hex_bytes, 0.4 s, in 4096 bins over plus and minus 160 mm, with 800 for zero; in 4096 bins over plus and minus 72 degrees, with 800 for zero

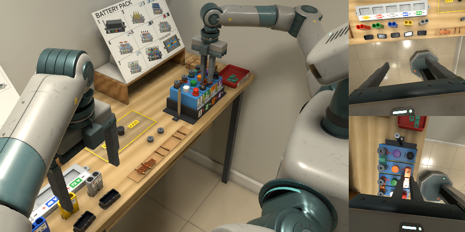R 132 667 1091, 0 100 -1, 81 -1 -59, 19. L -169 511 432, 0 100 0, 53 0 85, 128. Base. Camera 803, 0 62 79, 100 0 0

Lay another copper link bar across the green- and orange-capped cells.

8007F7893800800800FFF800800800800800800000800800800
